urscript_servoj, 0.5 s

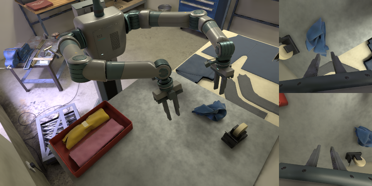R joints 104 11 -101 73 -91 74 -108, 774 5 161, 34 6 -94, 14 98 11, 37. L joints 99 39 -97 70 -90 84 -76, 775 351 127, 16 3 -99, -95 28 -15, 41. Torso joints 657. Base. Camera 1130 -391 887, -58 35 -73, 56 83 -5
servoj([1.8146, 0.1879, -1.7595, 1.2678, -1.5799, 1.2859, -1.8856]) # right
rq_move(181) # right
servoj([1.7297, 0.6803, -1.6942, 1.2182, -1.5623, 1.4628, -1.3205]) # left
rq_move(173) # left
set_torso([0.657])
set_base([0.000, 0.000, 0.0000])

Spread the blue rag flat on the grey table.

servoj([1.8145, 0.1886, -1.7595, 1.2686, -1.5801, 1.2854, -1.8853]) # right
servoj([1.6922, 0.6709, -1.6908, 1.0484, -1.5567, 1.4459, -1.2047]) # left
set_base([0.000, 0.000, -0.0001])
